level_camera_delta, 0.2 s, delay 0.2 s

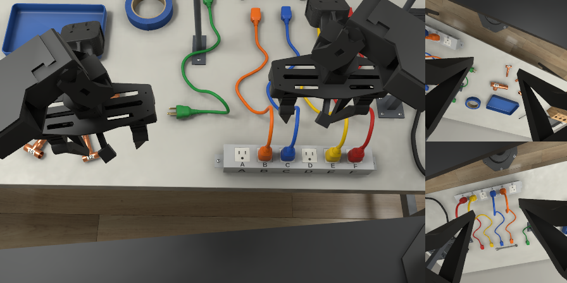R 144 562 271, -6 100 -3, -100 -6 -4, 66. L -141 553 221, 2 100 -3, -99 2 -15, 66. Camera 840, 0 93 38, 100 0 0

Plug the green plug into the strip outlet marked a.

R471524520504489505500
